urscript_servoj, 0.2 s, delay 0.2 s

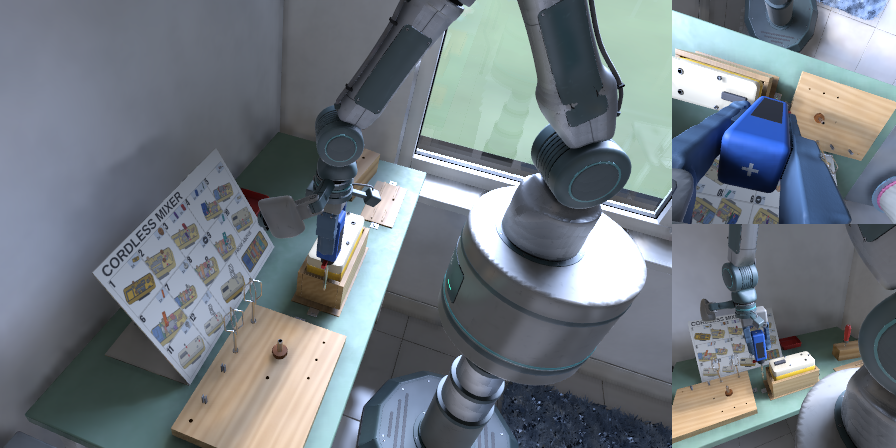R joints -15 27 127 -1 27 24, 437 108 1021, -1 -1 -100, 13 99 -1, 41. Torso joints 320. Base. Camera 351 767 1661, 8 -75 -66, -97 -20 10
servoj([-0.2658, 0.4712, 2.2142, -0.0240, 0.4647, 0.4133])
rq_move(139)
set_torso([0.320])
set_base([0.000, 0.000, 0.0000])

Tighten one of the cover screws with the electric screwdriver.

servoj([-0.1719, 0.2987, 2.2398, -0.0222, 0.6143, 0.3152])
rq_move(166)
set_base([0.000, 0.000, 0.0001])
